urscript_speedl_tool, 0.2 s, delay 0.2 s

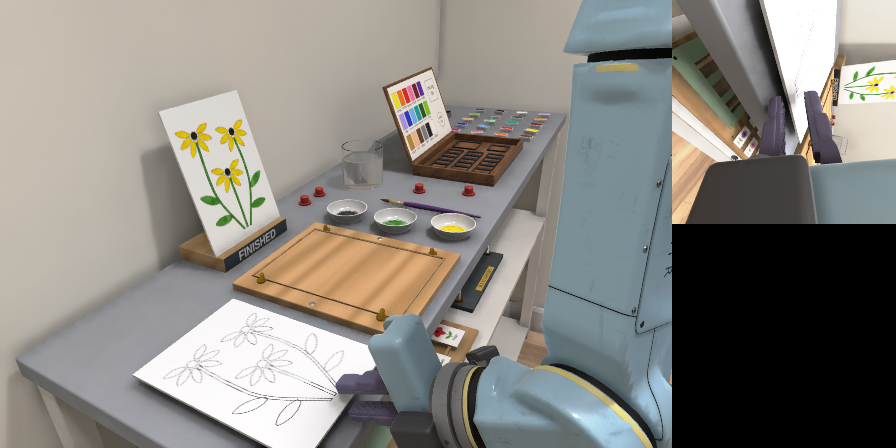R 6 340 321, -77 43 47, -36 -90 22, 18. Camera 355, -2 44 90, 100 5 0

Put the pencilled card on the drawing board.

speedl(in_tool([0.002, 0.020, 0.012, -0.20, 0.00, 0.00]), a=5)
rq_move(191)
